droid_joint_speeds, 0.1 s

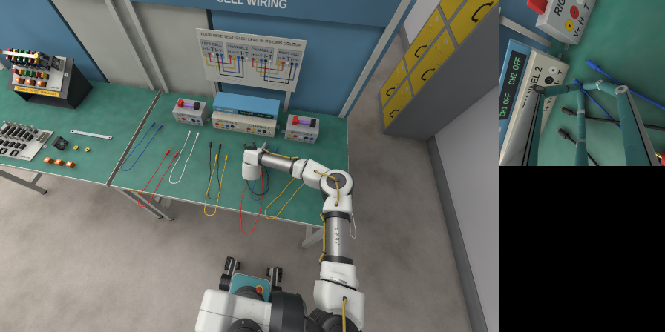R joints 96 6 -111 78 -143 71 102, 770 47 12, 80 -13 -59, -58 10 -81, 7, tips 0 -10 199, 10 3 198, -9 3 198. Torso joints 280. Base. Camera 125 9 987, 47 10 -88, 20 -98 0

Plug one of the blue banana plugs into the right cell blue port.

[0.03, 0.01, 0.02, 0.03, 0.02, 0.02, -0.02, 0.97, 0.000, 0.000, 0.000, 0.000, 0.000, 0.000, 0.000, 0.000, 0.000, 0.000, 0.000, 0.000, 0.00]
